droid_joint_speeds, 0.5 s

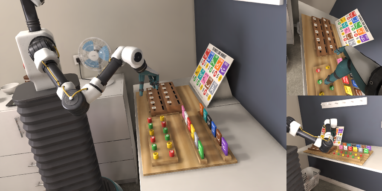R joints 19 50 114 65 -90 -11, 456 -362 1102, -4 -6 -100, 83 56 -6, 96, tips 15 -12 123, 23 106 124, 6 106 125, -10 40 66, -21 39 60. Torso joints 457. Base. Camera 122 -1472 1574, 24 89 -39, 94 -31 -12

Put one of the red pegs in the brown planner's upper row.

[-0.28, 0.31, -0.11, 0.45, 0.43, -0.43, 0.00, 0.000, 0.000, 0.000, 0.000, 0.000, 0.000, 0.000, 0.000, 0.000, 0.000, 0.000, 0.000, 0.000, 0.000, 0.000, 0.000, 0.000, 0.000, 0.000]
